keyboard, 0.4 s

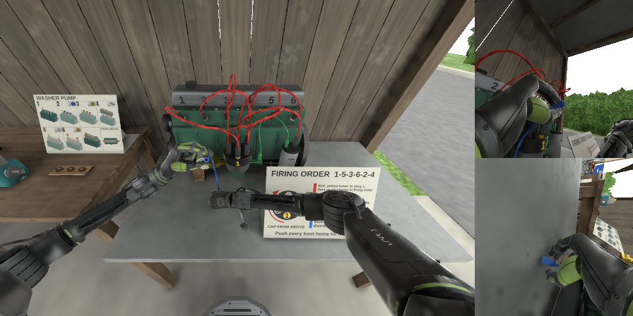R -80 650 435, -4 70 71, -98 11 -17, 29, tips 15 25 124, 24 70 125, 7 69 125, -10 40 66, -21 39 60. L -102 319 362, 100 2 -2, -2 86 -51, 9, tips 15 -34 124, 24 -57 126, 6 -58 125, -10 -42 56, -22 -41 51. Base. Head 0 41. Camera 677, 0 66 75, 100 0 0

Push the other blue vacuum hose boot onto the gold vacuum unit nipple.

R> d11 r22 s21 x1 index 0 -1 0 L> x9
